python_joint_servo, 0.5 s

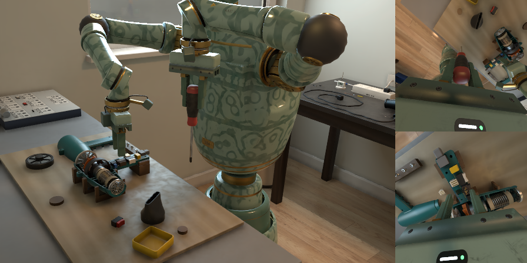R joints 111 19 -111 105 -109 84 -109, 446 -52 102, 0 0 -100, 21 98 0, 40. L joints 132 48 -95 128 155 -112 146, 359 176 291, 0 0 -100, 50 -86 0, 29. Torso joints 277. Base. Camera 926 902 586, -58 -72 -37, -79 61 4
right.servo_j([1.934, 0.336, -1.934, 1.833, -1.899, 1.474, -1.904])
right.gripper.move(0.040)
left.servo_j([2.311, 0.835, -1.666, 2.227, 2.704, -1.952, 2.546])
left.gripper.move(0.029)
torso.move(0.277)
base.move(0.000, 0.000, 0.000)

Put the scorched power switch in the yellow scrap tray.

right.servo_j([1.941, 0.289, -1.942, 1.799, -1.879, 1.456, -2.110])
left.gripper.move(0.001)
